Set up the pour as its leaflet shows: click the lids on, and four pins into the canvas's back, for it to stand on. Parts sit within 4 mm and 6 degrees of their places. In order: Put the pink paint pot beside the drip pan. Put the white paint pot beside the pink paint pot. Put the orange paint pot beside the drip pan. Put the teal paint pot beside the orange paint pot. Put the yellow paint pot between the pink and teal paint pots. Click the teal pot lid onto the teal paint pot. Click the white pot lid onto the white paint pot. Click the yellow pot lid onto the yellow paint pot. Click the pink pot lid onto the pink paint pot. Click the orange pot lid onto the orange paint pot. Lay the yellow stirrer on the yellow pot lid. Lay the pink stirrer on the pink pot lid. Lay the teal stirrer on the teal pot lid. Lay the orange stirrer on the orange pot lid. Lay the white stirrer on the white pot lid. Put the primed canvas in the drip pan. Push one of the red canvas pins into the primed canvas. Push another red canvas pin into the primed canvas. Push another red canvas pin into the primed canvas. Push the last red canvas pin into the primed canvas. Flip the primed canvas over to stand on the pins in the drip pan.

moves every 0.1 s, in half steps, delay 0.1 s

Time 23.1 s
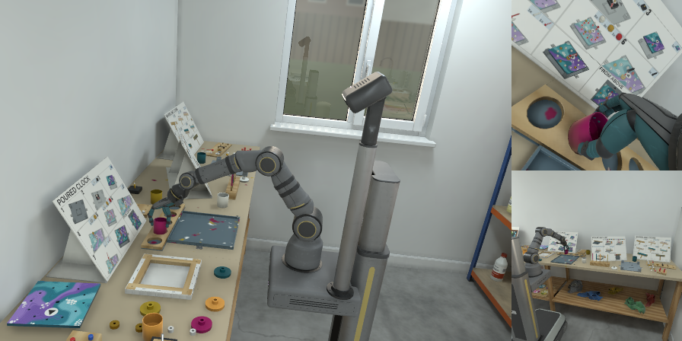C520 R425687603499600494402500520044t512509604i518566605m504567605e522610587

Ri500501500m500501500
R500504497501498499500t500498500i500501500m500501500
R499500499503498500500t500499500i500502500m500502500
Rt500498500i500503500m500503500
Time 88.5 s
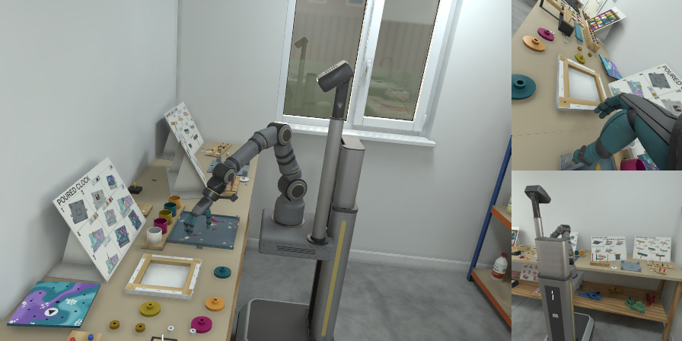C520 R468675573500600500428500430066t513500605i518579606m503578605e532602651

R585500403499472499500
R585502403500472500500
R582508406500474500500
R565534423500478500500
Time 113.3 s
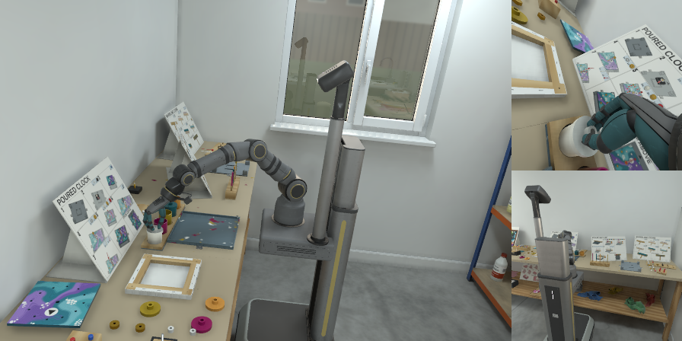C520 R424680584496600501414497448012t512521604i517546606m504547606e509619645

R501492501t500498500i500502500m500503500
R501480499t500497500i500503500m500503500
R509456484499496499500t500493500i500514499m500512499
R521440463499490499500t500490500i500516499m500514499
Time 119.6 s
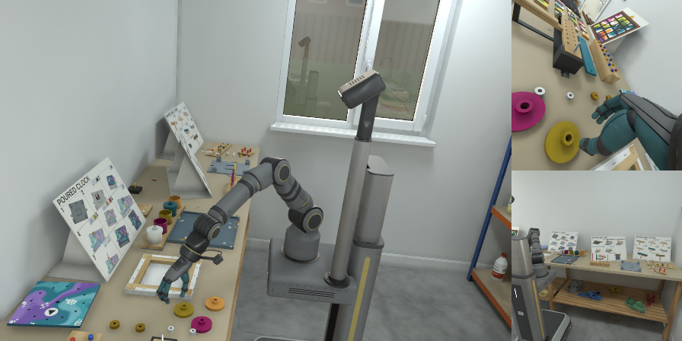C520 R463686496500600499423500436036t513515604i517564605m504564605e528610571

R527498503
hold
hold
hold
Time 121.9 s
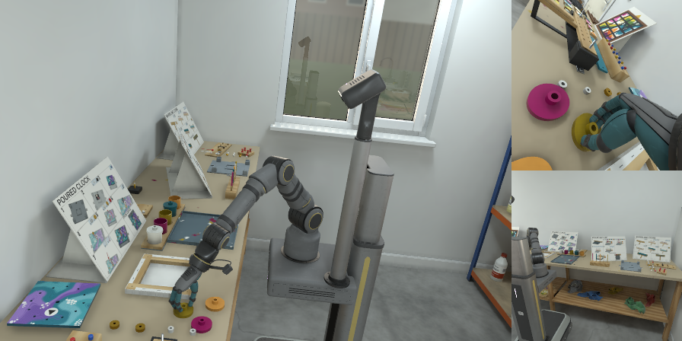C520 R466693496500600500424500435021t513520605i517554605m503554606e529611569

Rt500509499i500501500
Rt500510499i500501500
hold
Rt501507500
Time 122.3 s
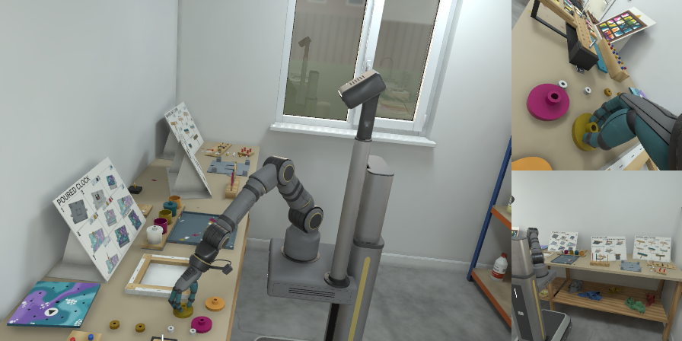C520 R466693496500600500424500435016t512526605i518555606m503555605e529611569

Rt501507499
Rt501509499
Rt501509499
Rt501509499m501499500
Rt501506498i500495499
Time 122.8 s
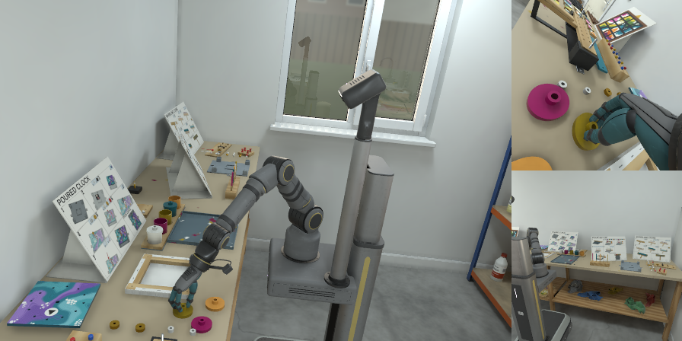C520 R466693496500600500424500435014t512529606i518555606m503555606e529611569

Rt501511496i500492498m501496499
Rt502515494i500489497m500494498
Rt502517494i499489497
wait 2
R499470501
R498432504
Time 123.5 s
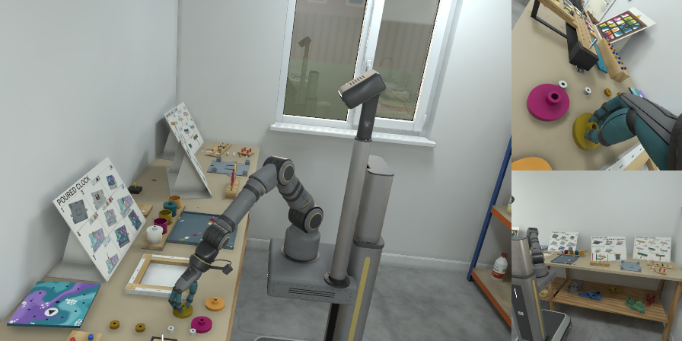C520 R466693496500600501424500435011t512530605i518553606m503554605e529611569

R495392512499504501500t503514495i500491497
R491384529500506500500t502512496i500492497m500496498
R481406560499512499500
R472438592499518499500
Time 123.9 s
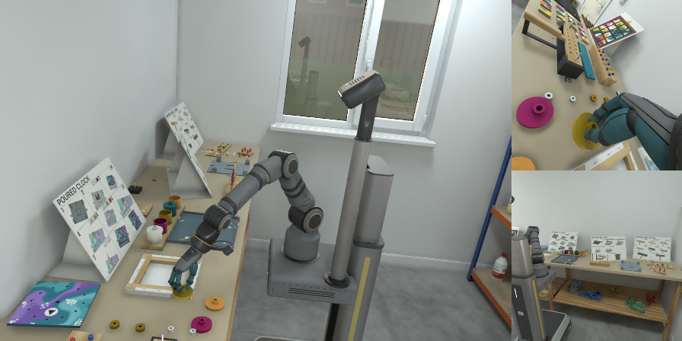C520 R465675500499600500422500438011t512530605i518554606m503554605e533606575

R463468618500524500500t502514495i499491497
R463486627500526500500t502512496i499492498m501497499
R460496629500526500500t502513496m501496499
R460500629500526500500t502512496m501497499
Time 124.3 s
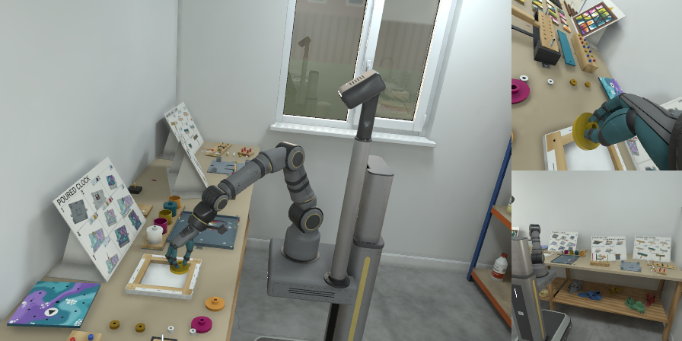C520 R458671521499600499413499450011t513530605i518554606m503554605e538601583

R460500629501526499500
R460500629501526499500
R461500628501526499500t501512496m500496498
R461500631500526500500
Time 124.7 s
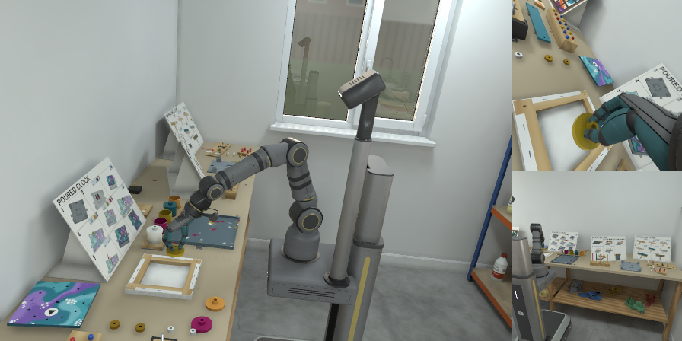C520 R452671541500600500407500463011t513530605i518554606m504555605e541600587

R463498630500526500500
R460498629500526500500
R460500629500526500500
R460500629500526500500
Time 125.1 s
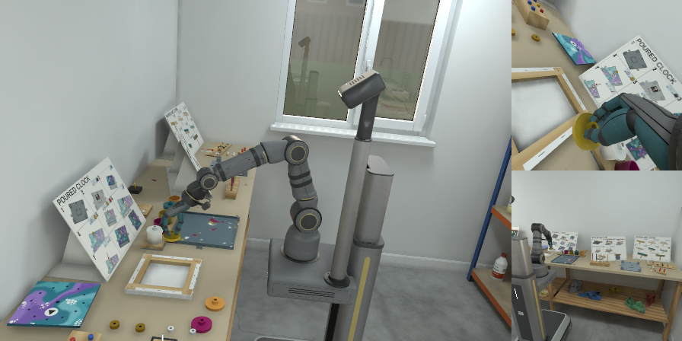C520 R445671563500600500402499478011t513530605i518554606m503554605e542599591

R461500628500526500500m500497499
R461498628500526500500
R461500628501526499500
R460500629500526500500
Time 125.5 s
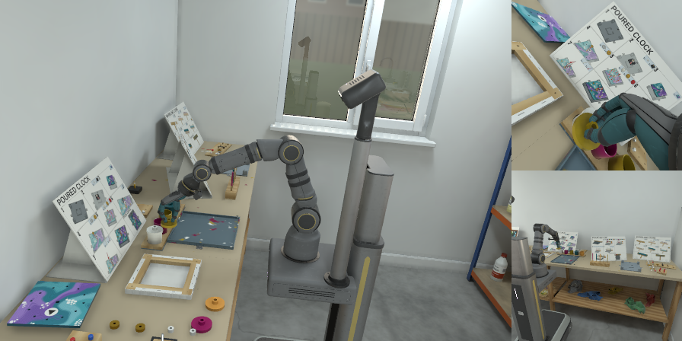C520 R438671586500600499400500494011t513530605i518554606m503554605e539600595

R461500628500526500500
R461500628500526500500t500511496
R463498621501524501500
R467500610501522501500
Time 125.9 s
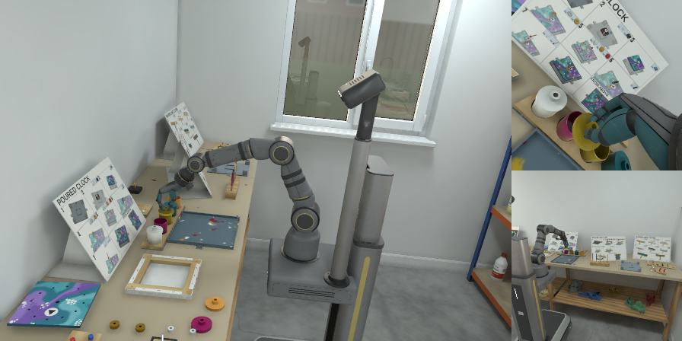C520 R431671609500600499400500510011t513530605i518554606m503554605e533603599

R474500582501518501500t501513496i500491497m501496499
R484500554500512500500t501512496i500492497
R491498526500506500500
R498500513i499493498
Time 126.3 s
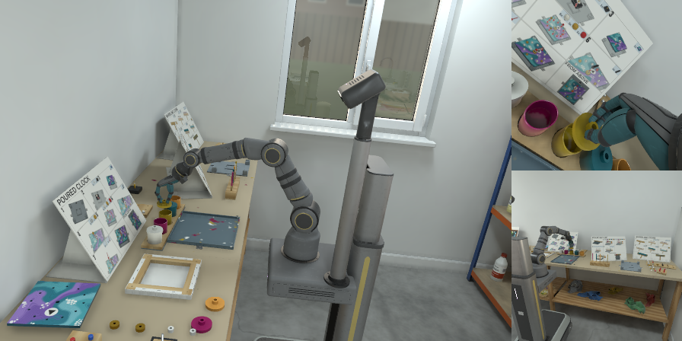C520 R426671622500600499402500520011t512530605i519553605m504554605e527606603

hold
hold
hold
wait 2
Rt502512497i499492498m500496499
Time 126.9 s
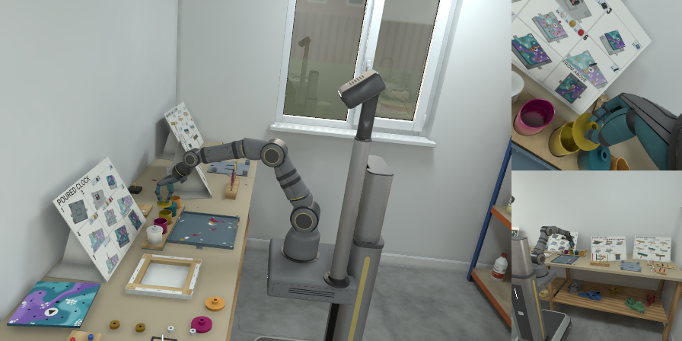C520 R426671623500600499402500520012t512530605i518554606m504555605e527607603

R499500499
hold
hold
hold
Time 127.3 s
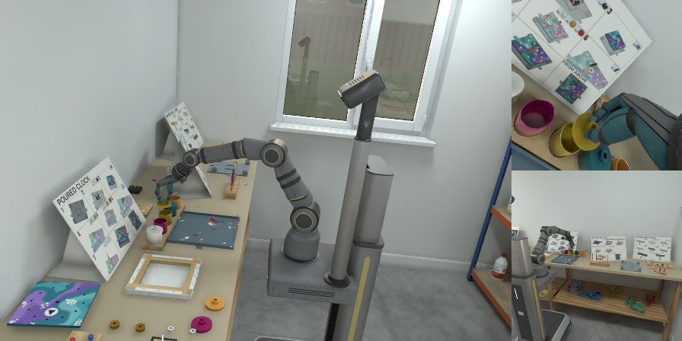C520 R426671623500600499402500520012t513530605i518554606m504555605e527607603

R507516493
R512534487
R511538485
R506530492
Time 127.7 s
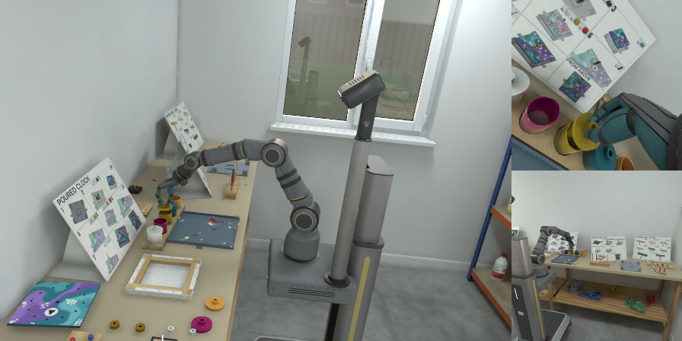C520 R427675621500600499402500520012t513530605i518554606m504555605e527607603

R503518497
hold
R500502500
hold
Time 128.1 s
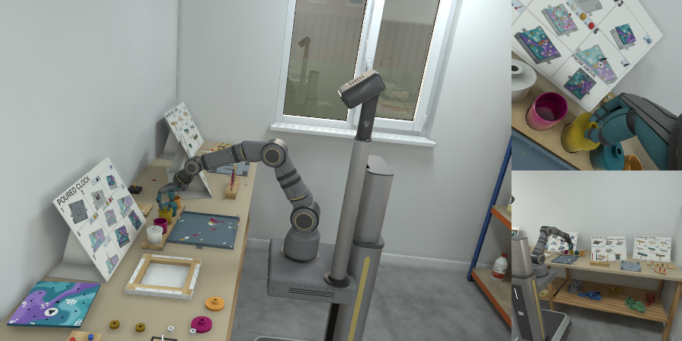C520 R428678621500600499402500520012t513530605i518554606m504554605e527607603

hold
R499506501
R497512503
R499518501
R499520501
R500524500
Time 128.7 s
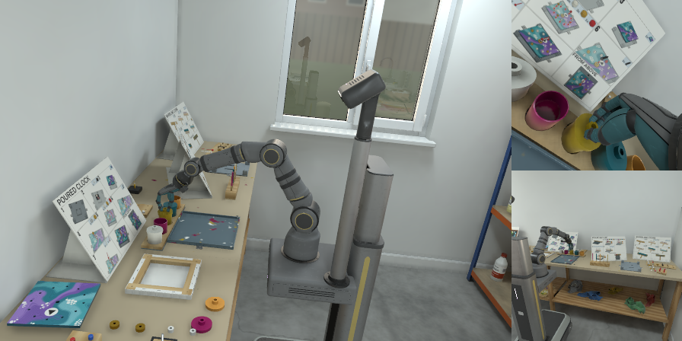C520 R427680621500600499402500520012t513530605i518554606m504554605e526607603

R500528500
R499532501t502514495i500491497m500496498
R499534501t501516494i500490497
hold
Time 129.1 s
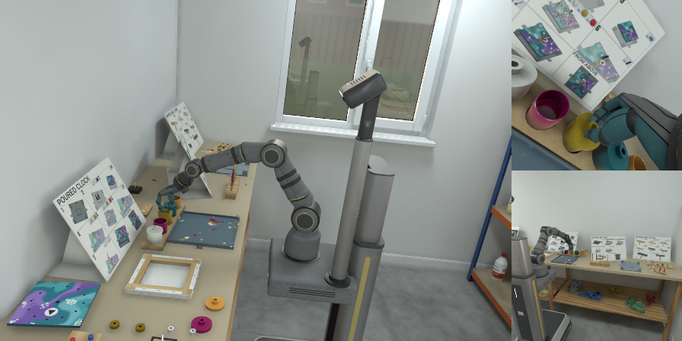C520 R428680621499600499402499520011t513530605i518554606m503554605e525607603

hold
hold
R499518501t501508498i499495499m500498500
R499506501t500501500i500501500m500500501
R499502501t500499500m500501500
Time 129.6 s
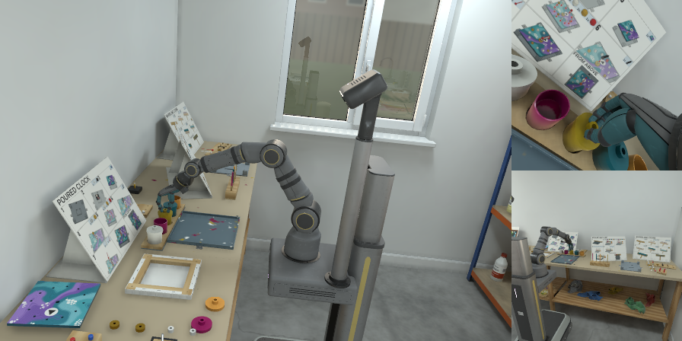C520 R428680621500600499402500520012t513530605i518553606m503555605e525608603

R500500500t500498500i500502500m500502500
R500496500500500500500t500498500i500502500m500503500
R500486497t500497500i500503500m500503500
R504460486500498500500t500488500i500508500m500508500
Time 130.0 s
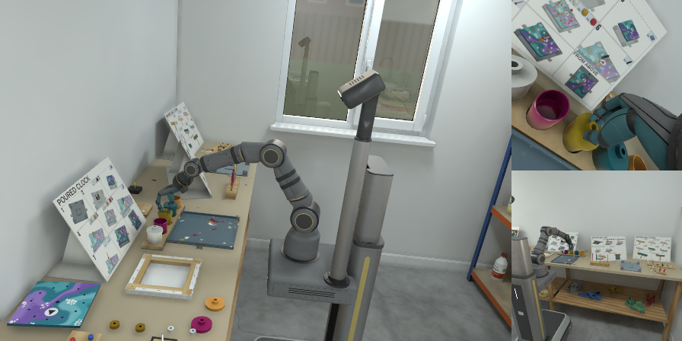C520 R428680621500600499402501520016t513527605i519556606m503557605e526607603

R512438468500492500500t500487500i500509500m500510500
R525446435500484500500i499506500m500507500
R537470403500476500500t500495499m500502499
R544492381500472500500m500498499
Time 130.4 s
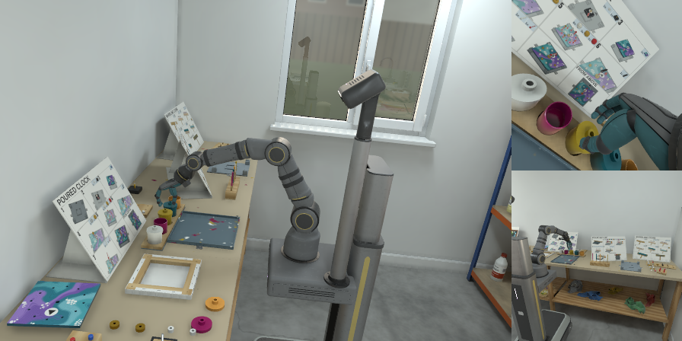C520 R431671611500600499401500512037t513515605i518564606m503566605e532603600

R547498375500470500500i500499500m500498500
R547500375500470500500
R548500377499470499500
R547500375499470499500
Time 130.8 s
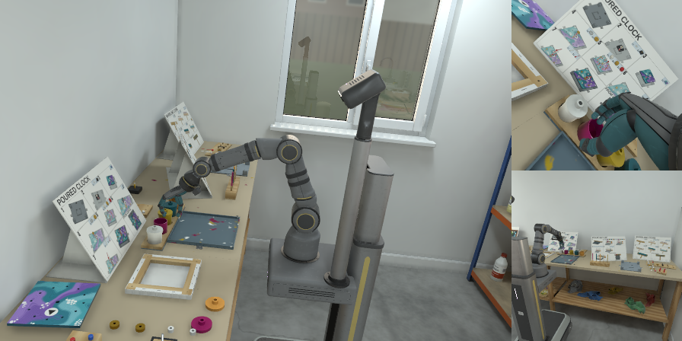C520 R440671589500600500400500494036t513515604i518563606m503564605e540600596

R547500375499470499500
R547500375500470500500
R545500377500470500500
R545500377499470499500
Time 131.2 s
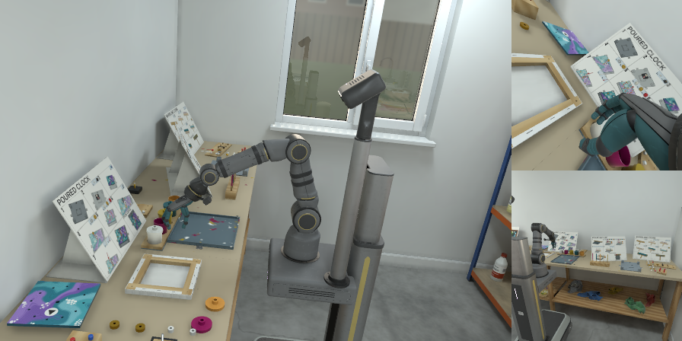C520 R448671566500600500403500476036t513515604i518563606m503564605e545598593

R545500377499470499500
R545500377499470499500
R547500375500470500500
R547500375500470500500
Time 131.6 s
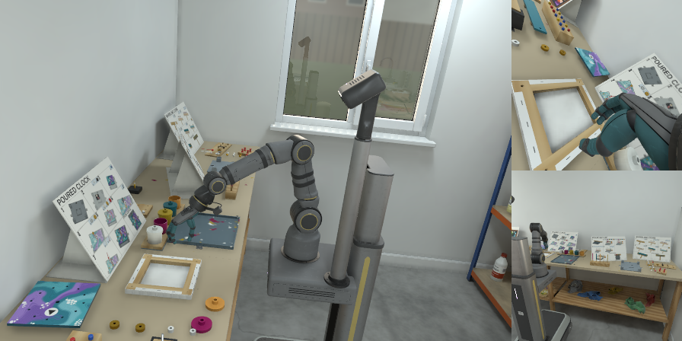C520 R456671547500600500408500461036t513515604i518563606m503564605e546598591

R545500377499470501500
R545500377497470500500
R545500377499470499500
R547498375500470500500
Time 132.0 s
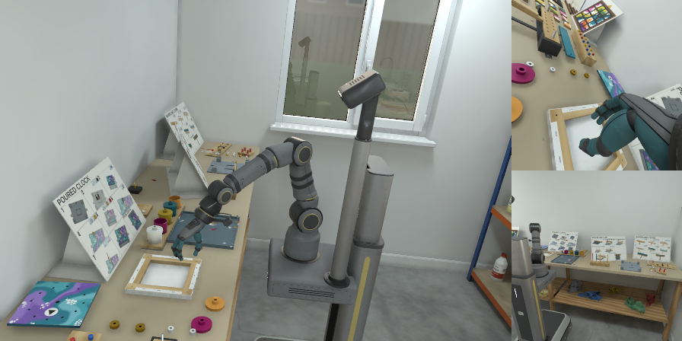C520 R465671522500600500418500443036t513515604i518563606m503564605e543599586

R547500375500470500500
R545500377499470501500
R547502378499470501500
R545510379499470501500
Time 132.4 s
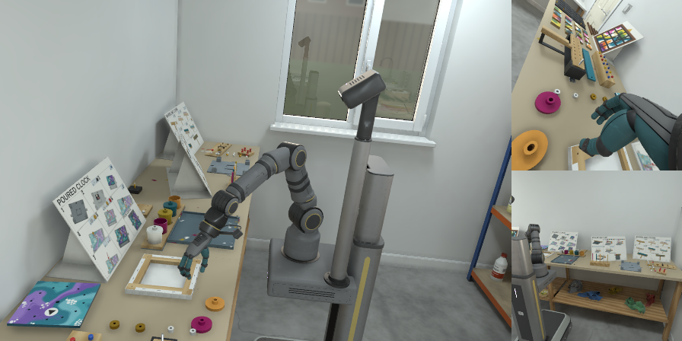C520 R473671502500600500429500430036t513515604i518563606m503564605e539602581

R543524386499472499500
R533552411499478499500
R522572443497486500500
R510570475499492501500
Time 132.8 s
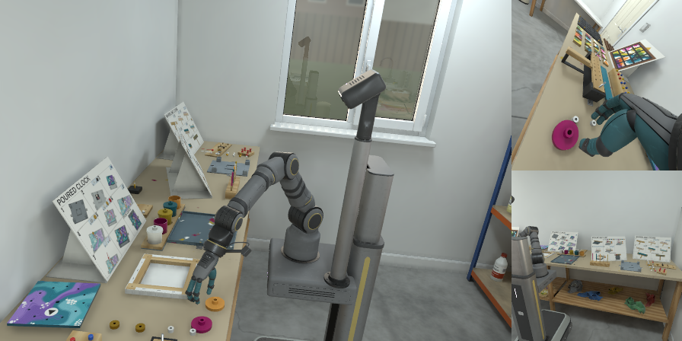C520 R480679483501600500441501419036t513515604i518563606m503564605e532609570

R503552492
R500528500
hold
hold
